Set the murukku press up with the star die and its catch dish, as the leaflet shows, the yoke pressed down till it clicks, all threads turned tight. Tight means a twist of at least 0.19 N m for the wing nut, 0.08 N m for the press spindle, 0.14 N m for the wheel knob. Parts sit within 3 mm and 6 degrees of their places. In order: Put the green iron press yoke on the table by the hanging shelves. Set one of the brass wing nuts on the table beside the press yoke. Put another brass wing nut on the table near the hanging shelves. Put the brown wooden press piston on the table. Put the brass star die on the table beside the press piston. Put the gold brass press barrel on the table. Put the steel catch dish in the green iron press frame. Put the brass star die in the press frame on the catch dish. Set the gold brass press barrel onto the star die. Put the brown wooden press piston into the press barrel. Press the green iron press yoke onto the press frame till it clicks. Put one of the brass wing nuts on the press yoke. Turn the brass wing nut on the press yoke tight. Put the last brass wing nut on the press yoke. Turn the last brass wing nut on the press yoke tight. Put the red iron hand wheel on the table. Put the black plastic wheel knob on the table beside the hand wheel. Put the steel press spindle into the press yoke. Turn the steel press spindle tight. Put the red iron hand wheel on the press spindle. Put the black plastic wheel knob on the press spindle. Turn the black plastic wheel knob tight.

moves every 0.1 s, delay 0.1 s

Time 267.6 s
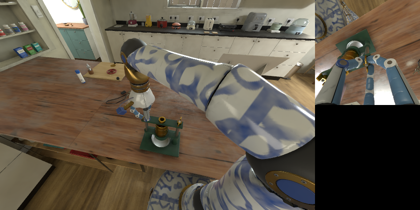C546 R486590321501600500461501592010t500488646i509501644m491514643e540532261 E511546

Rt501514493i486496492m509483493
Rt500503499i497499499m501497500
Rt500499500i501500500m499500500
Rt500498500i501500499m498500500
Rt500498500i501501499m497499500
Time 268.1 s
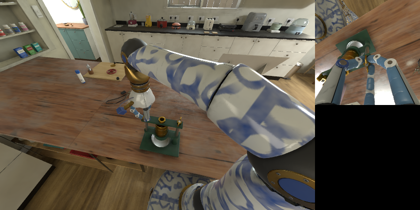C546 R486590321501600500462500592014t500486646i512502645m492517644e540532261 E511546

Rt500497500i501501499m496499500
Rt500490501i507506501m489502502
Rt500485501i511511502m483505503
Rt500484501m478500503
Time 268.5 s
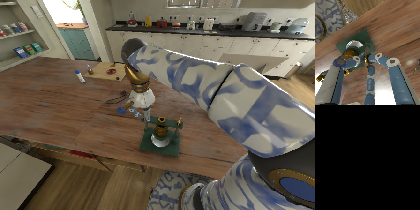C546 R486590321501600500462500593028t500478646i518507645m485520644e540532261 E511546

Rt500491500i505506501m480498502
R500496500t500500501m490496501
R500486500t500503500m502497500
R500477499t500503500m507497500
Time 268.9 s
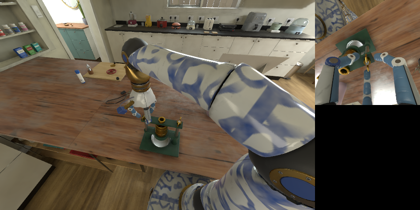C546 R486588321501600500463500593045t500471647i523513646m468516646e540532261 E511546

R500474499m508497501
R500478499t500501500
R500487500m503499500
hold
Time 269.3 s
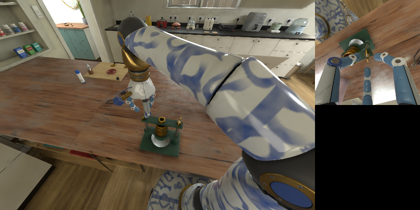C546 R486579321500600500463500593038t500473647i523513646m476514647e537532259 E511546

hold
hold
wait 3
R505485505500501500500e487501496
R512470512501503500500
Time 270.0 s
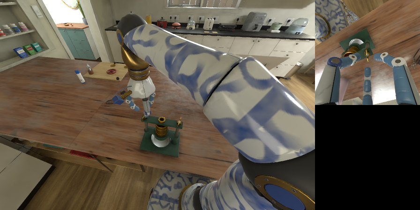C546 R486579321501600500463500593038t500473647i523513646m477514646e536532259 E511546

R523461521503509501500
R533459527505514502500
R542459529508519503500
R547463528510522504500
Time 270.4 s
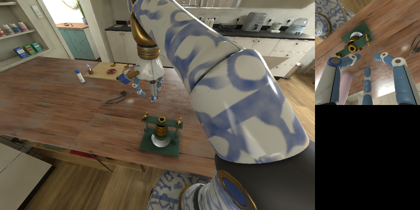C546 R495564329499600504474496597038t500473647i523513646m477514646e527533258 E511546

R554466525511524505500
R558470521511526506500
R560474514509527505500
R563479508507528504500
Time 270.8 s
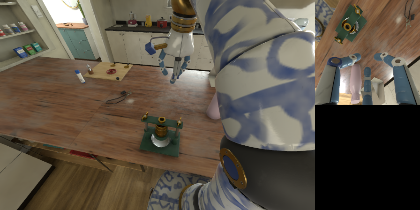C546 R519548340495598521513480597038t500473647i523513646m477514646e535532260 E511546

R564483500504529503500
R563488491501530502500
R565493483499530502500
R562497476499530501500
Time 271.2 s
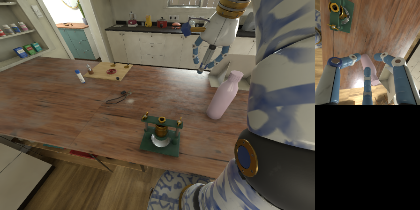C546 R546542339500596526553478582038t500473647i523513646m477514646e535532259 E511546

R558500470498530500500
R557503465498531500500e485501499
R555506462497530500500e487501501
R552507458496529499500
